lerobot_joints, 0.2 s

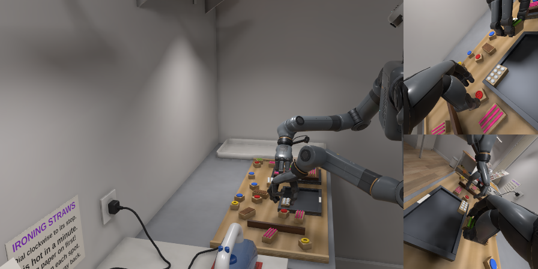R joints 20 39 -36 107 79 -64 -50, 475 -60 97, -1 17 -98, 3 98 17, 27, tips 17 26 123, 26 69 124, 6 70 124, -14 42 56. L joints -7 29 -34 122 3 -65 28, 453 139 81, 0 1 -100, -97 26 0, 42, tips 17 -17 123, 26 -76 125, 6 -76 125, -13 -40 67. Torso joints 775. Base. Camera 280 1515 709, 33 -91 -26, -94 -33 -3
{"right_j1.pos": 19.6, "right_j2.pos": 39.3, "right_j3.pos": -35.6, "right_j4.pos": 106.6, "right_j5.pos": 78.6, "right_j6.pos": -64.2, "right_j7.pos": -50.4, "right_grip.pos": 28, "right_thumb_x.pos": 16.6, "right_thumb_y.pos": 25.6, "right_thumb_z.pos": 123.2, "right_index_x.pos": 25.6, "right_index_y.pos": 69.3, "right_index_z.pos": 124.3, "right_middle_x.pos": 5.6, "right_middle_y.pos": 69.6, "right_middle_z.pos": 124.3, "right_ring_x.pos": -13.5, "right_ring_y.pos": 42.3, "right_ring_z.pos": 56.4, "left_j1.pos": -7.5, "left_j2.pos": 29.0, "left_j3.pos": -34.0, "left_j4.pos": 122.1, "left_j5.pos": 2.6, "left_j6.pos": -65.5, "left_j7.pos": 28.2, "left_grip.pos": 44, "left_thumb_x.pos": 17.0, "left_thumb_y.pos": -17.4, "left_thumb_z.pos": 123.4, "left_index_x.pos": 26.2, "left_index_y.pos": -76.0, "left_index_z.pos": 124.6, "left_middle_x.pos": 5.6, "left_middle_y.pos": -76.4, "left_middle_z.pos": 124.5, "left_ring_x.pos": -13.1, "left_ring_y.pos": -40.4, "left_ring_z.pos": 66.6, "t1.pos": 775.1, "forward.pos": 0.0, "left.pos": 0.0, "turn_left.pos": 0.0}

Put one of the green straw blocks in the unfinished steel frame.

{"right_j1.pos": 19.2, "right_j2.pos": 36.6, "right_j3.pos": -38.3, "right_j4.pos": 107.0, "right_j5.pos": 78.0, "right_j6.pos": -63.3, "right_j7.pos": -52.0, "right_grip.pos": 13, "right_thumb_x.pos": 17.0, "right_thumb_y.pos": 34.4, "right_thumb_z.pos": 121.3, "right_index_x.pos": 25.6, "right_index_y.pos": 64.0, "right_index_z.pos": 123.2, "right_middle_x.pos": 5.6, "right_middle_y.pos": 65.3, "right_middle_z.pos": 122.3, "right_ring_x.pos": -13.3, "right_ring_y.pos": 42.0, "right_ring_z.pos": 56.6, "left_j1.pos": -7.5, "left_j2.pos": 29.0, "left_j3.pos": -34.1, "left_j4.pos": 122.0, "left_j5.pos": 2.5, "left_j6.pos": -65.5, "left_j7.pos": 28.3, "left_grip.pos": 44, "left_thumb_x.pos": 17.0, "left_thumb_y.pos": -17.2, "left_thumb_z.pos": 123.4, "left_index_x.pos": 26.0, "left_index_y.pos": -75.9, "left_index_z.pos": 124.6, "left_middle_x.pos": 5.6, "left_middle_y.pos": -76.1, "left_middle_z.pos": 124.5, "left_ring_x.pos": -13.2, "left_ring_y.pos": -40.5, "left_ring_z.pos": 66.2, "t1.pos": 775.1, "forward.pos": 0.0, "left.pos": 0.0, "turn_left.pos": 0.0}
